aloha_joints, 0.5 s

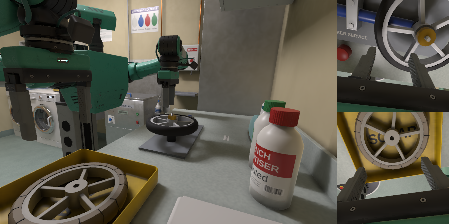R joints 106 88 -88 107 96 -107 24, 445 -551 159, 1 0 -100, -7 -100 0, 89. L joints 102 -3 -89 81 -79 92 -97, 521 -162 140, 1 0 -100, -2 -100 0, 54. Torso joints 586. Base. Camera 710 -753 248, -30 93 -22, 95 31 2
[1.782, -0.057, -1.546, 1.407, -1.378, 1.612, -1.694, 0.49, 1.853, 1.536, -1.528, 1.867, 1.675, -1.870, 0.421, 0.81, 0.586, 0.000, 0.000, 0.000]

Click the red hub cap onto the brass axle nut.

[1.781, 0.207, -1.528, 1.822, -1.361, 1.604, -1.542, 0.55, 1.853, 1.537, -1.528, 1.865, 1.674, -1.870, 0.418, 0.81, 0.585, 0.000, 0.000, 0.000]
